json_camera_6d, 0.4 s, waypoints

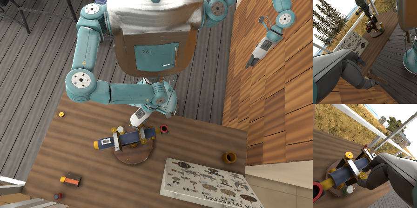R -75 95 910, -2 35 94, -83 51 -21, 12, tips 14 28 124, 15 65 125, 7 45 63. L 461 -209 958, -2 34 94, 56 -77 30, 33, tips 15 -14 124, 15 -80 125, 6 -44 74. Base. Camera 1122, 2 -34 -94
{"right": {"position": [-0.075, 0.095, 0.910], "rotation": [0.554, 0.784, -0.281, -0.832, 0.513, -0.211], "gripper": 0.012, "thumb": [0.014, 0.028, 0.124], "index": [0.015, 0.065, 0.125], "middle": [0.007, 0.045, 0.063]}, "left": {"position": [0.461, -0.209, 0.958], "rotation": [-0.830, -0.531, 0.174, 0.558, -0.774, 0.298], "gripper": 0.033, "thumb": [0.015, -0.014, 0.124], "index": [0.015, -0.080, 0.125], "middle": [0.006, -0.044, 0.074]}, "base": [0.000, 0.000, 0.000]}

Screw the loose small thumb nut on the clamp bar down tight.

{"right": {"position": [-0.075, 0.093, 0.909], "rotation": [0.409, 0.862, -0.301, -0.912, 0.376, -0.161], "gripper": 0.016, "thumb": [0.015, 0.026, 0.124], "index": [0.015, 0.069, 0.126], "middle": [0.007, 0.043, 0.063]}, "left": {"position": [0.462, -0.209, 0.958], "rotation": [-0.830, -0.531, 0.174, 0.558, -0.774, 0.299], "gripper": 0.033, "thumb": [0.015, -0.014, 0.124], "index": [0.016, -0.080, 0.125], "middle": [0.006, -0.044, 0.074]}, "base": [0.000, 0.000, 0.000]}
